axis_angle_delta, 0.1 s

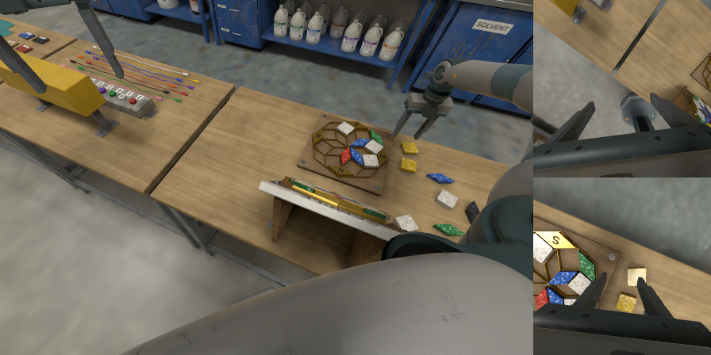R 522 -747 78, 0 1 -100, -51 -86 -1, 70. L 621 173 470, 0 0 -100, 0 -100 0, 128. Base. Head -20 57. Camera 122 -27 735, 51 -19 -84, -34 -94 0

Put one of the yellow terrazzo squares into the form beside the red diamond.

right position: -2.5 -2.9 -2.1; rotation: -0.04 0.03 1.00 8.8
left position: 0.0 0.0 0.0
base: 0.0 0.0 0.0
head: 0.1 -0.1
